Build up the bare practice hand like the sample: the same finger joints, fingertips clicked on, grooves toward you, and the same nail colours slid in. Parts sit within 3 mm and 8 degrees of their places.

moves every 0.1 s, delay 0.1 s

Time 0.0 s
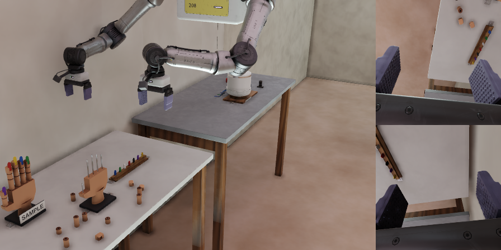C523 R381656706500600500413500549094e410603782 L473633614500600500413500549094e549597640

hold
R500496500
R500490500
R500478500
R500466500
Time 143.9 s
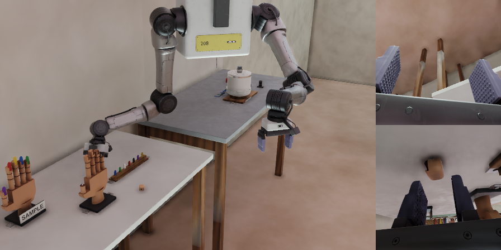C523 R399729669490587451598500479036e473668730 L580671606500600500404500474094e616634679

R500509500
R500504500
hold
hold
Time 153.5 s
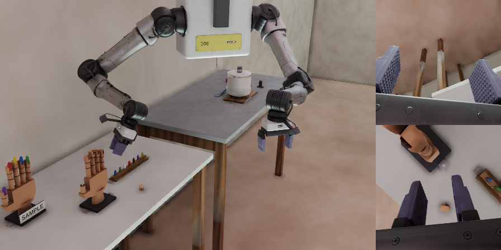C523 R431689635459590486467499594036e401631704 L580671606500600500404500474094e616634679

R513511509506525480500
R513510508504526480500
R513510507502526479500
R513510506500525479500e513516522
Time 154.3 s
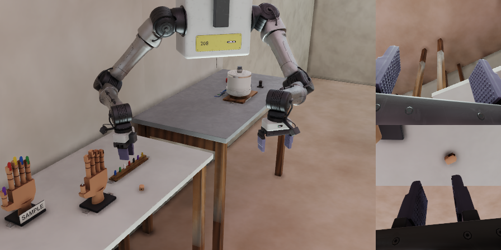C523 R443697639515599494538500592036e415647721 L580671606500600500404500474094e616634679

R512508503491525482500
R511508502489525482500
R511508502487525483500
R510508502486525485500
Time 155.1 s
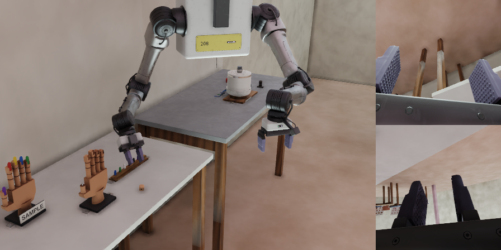C523 R451704640529573438590500543036e449659749 L580671606500600500404500474094e616634679

R507512501481525492500e552503524
R506513500480525494500e546501518
R505517501481524496500e531500512
R504528501486517498500e502500502
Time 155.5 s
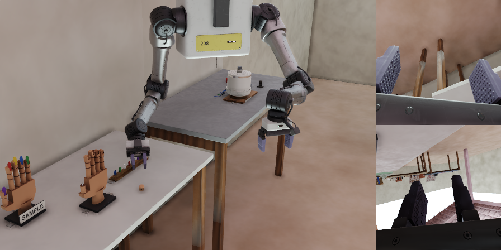C523 R454710640508550414600500509036e468660756 L580671606500600500404500474094e616634679

R502536501492509500500
R498532501
R498521501
R500510501
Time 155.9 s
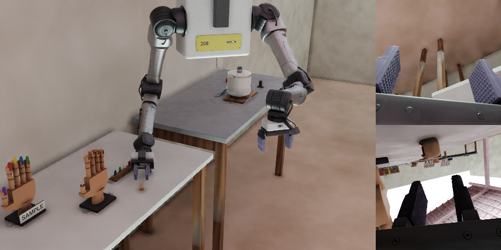C523 R454722641500544410600501501036e455660752 L580671606500600500404500474094e616634679

R501504500
hold
hold
R500503500
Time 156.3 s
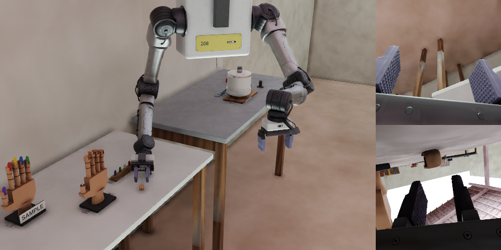C523 R454723641500544410600500501036e454660752 L580671606500600500404500474094e616634679

R500508501
R499513501
R499516501500500500464
R500514501
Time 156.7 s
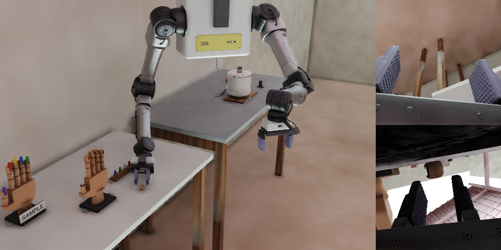C523 R454727641500544410600500501036e449659750 L580671606500600500404500474094e616634679

R500509500
R500504500
hold
hold
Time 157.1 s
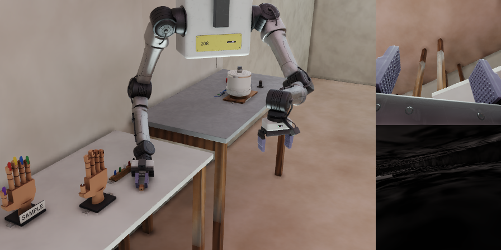C523 R454730641500544410600500501019e445659746 L580671606500600500404500474094e616634679

hold
hold
hold
R500494500
R500487500501498500500
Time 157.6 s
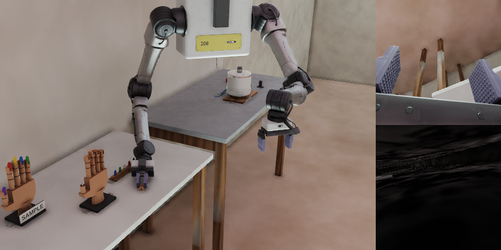C523 R454730641501544410600500501018e445659747 L580671606500600500404500474094e616634679

R502486500505491500500
R503489500510483501500
R502492500513478503500
R503494501514475505500e479495491
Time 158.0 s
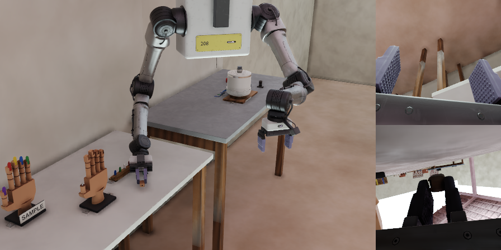C523 R455725642518555418598500521018e448658750 L580671606500600500404500474094e616634679

R502496501514473506500e464491482
R501497501515473507500e459489476
R502497501514473508500
R502497502513473510500
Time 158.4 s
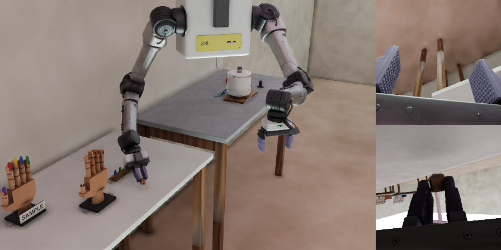C523 R456724642539572443583500556018e432655742 L580671606500600500404500474094e616634679

R500497501511473511500
R499498500511473512500
R499499499510474513500
R498500498508474514500
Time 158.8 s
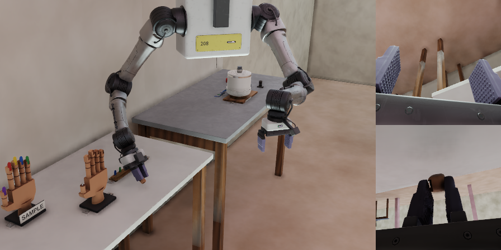C523 R456723642542586472555500583018e420650728 L580671606500600500404500474094e616634679

R498501498506473514500
R497501498505473515500
R497501498504474515500
R496502497503474516500
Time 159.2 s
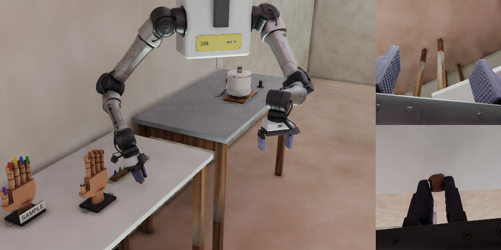C523 R454723642530595494520500598018e414647715 L580671606500600500404500474094e616634679

R496503497501473516500
R496502496499473516500
R496502496498474516500
R497503495496474515500
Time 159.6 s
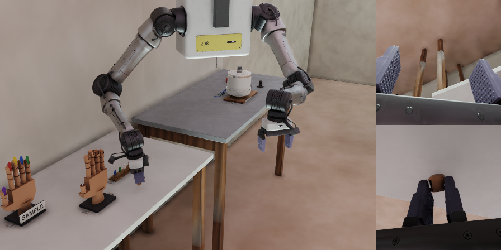C523 R452724640507600502482499598018e413645705 L580671606500600500404500474094e616634679

R497503494495474514500
R496503494493473514500
R496503494492473514500
R498504494490474513500e498496493
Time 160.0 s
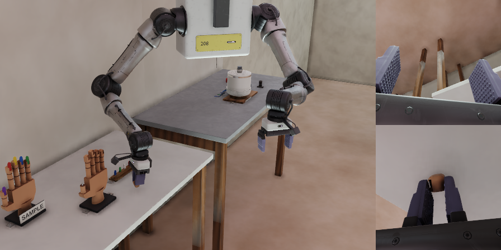C523 R451726638486599493446499584018e413644700 L580671606500600500404500474094e616634679

R498504493489474512500
R498504493489474511500
R499505494489475509500
R500507495489478507500
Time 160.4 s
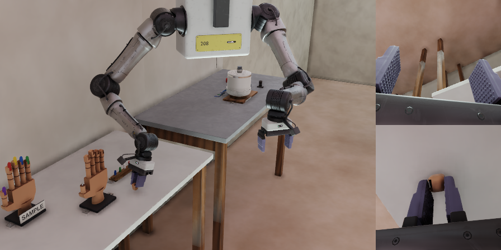C523 R450727635477593471419498559018e412643699 L580671606500600500404500474094e616634679

R500510496492486504500
R500512497
R500510498
R500506499
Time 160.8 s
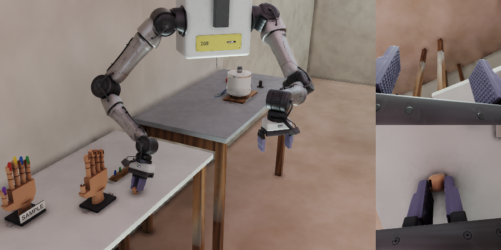C523 R450732634477590462413499549018e414644700 L580671606500600500404500474094e616634679

hold
hold
hold
R500501500500500500517
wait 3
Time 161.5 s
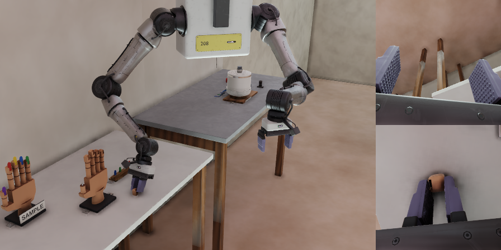C523 R450732634477590462413499549018e414644700 L580671606500600500404500474094e616634679

hold
R500500500
hold
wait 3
R500493500
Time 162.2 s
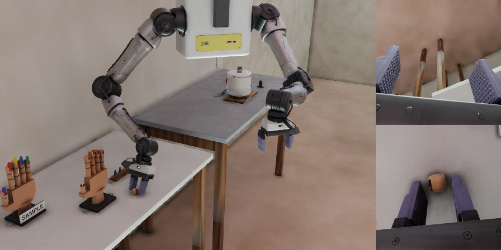C523 R450732634477590462413499549035e414645700 L580671606500600500404500474094e616634679

R499487500501502500500
R498486500501512500500
R499490500501522499500e506505501
R500493501502528498500
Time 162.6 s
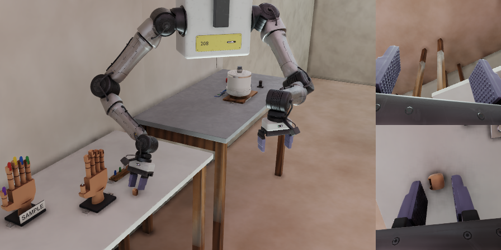C523 R449728634474590466419498558035e414644700 L580671606500600500404500474094e616634679

R498494501502531498500
R498494502501532498500
R499495502501532498500
R499495502501531498500
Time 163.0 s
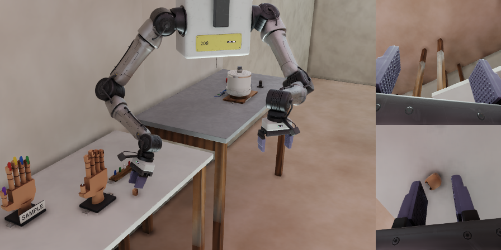C523 R449725634465592481451499587035e420650702 L580671606500600500404500474094e616634679

R499495501501531498500e515511500
R499495501501531498500e515510499
R500496501500532498500e516510500
R500496501500532498500
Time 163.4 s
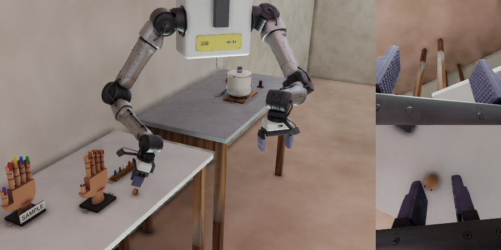C523 R448723635463593497489499599035e425653702 L580671606500600500404500474094e616634679

R500496501500531498500
R500496500500531498500
R500496500499531498500
R501496500499531498500
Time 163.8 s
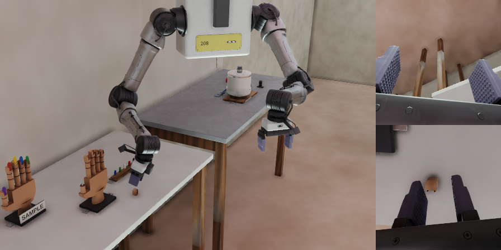C523 R448722635469594514539499592035e434658702 L580671606500600500404500474094e616634679

R500496500498532498500e513507501
R500496499498532498500
R500497498498531499500
R501498498498531499500
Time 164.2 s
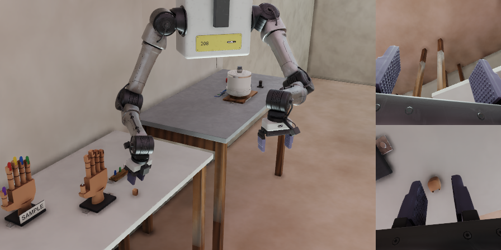C523 R448720635481595523576499565035e440661702 L580671606500600500404500474094e616634679

R501498497498531499500e523509502
R500497496498531499500e535512503
R500498495498531499500e546513502
R500500496498531500500e551511499
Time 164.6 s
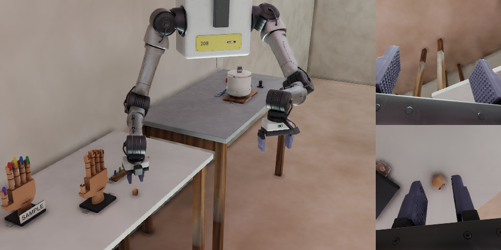C523 R448719633494596526597499525035e453666703 L580671606500600500404500474094e616634679

R499501495498531501500e550507494
R498502494497531501500e552503489
R498502493497531501500e558499482
R500504495497529501500e561493476
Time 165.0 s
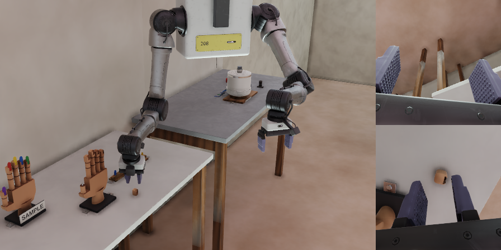C523 R448719632504597523599499486035e469667699 L580671606500600500404500474094e616634679

R501506496498526502500e555488472
R500510497499516502500e537489476
R499513498500506501500e518493483
R498509499e506497492
